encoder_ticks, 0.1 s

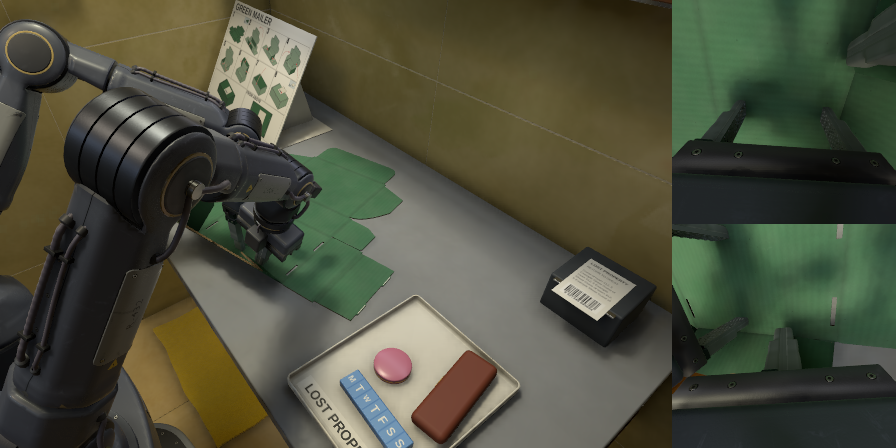R joints -20 36 -7 97 7 49 3, 463 -39 29, -4 35 -93, 12 -93 -36, 0. L joints -14 47 13 83 -32 63 -42, 512 42 15, 0 0 -100, -99 -13 0, 90. Torso joints 413. Base. Camera 131 -570 623, 54 54 -65, 70 -71 -1
1818,2462,1966,3151,2132,2609,2078,0,1891,2588,2195,2987,1689,2766,1574,90,413,0,0,2048

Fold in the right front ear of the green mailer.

1801,2466,1943,3098,2100,2667,2100,0,1894,2601,2188,2995,1682,2745,1579,90,412,0,0,2048
